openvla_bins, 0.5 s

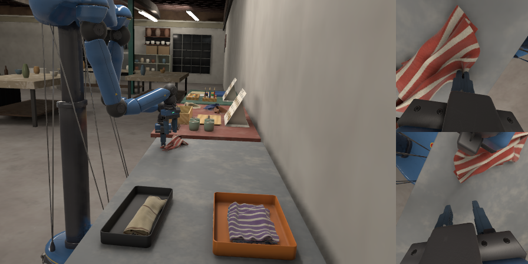R -150 -6 1873, 0 97 25, 74 -17 65, 44. L -207 72 2032, -2 97 22, -99 1 -11, 3. Base. Camera 1342, 4 -97 -22

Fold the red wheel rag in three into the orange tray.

128 128 128 128 128 128 120 117 97 126 131 110 117 14 128 128 128
